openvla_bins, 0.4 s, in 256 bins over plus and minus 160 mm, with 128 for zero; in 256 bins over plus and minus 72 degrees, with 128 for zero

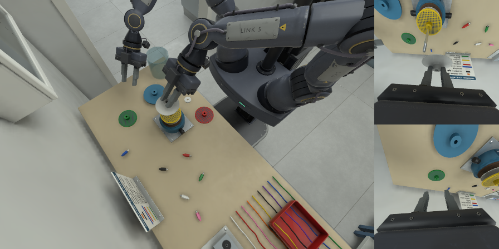R -240 -182 733, -23 85 48, 92 36 -18, 40. L -65 -76 565, -49 66 57, 59 74 -33, 21. Base. Camera 746, -3 -39 -92

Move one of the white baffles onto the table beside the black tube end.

128 128 128 128 128 128 92 141 197 118 128 122 114 0 128 128 128
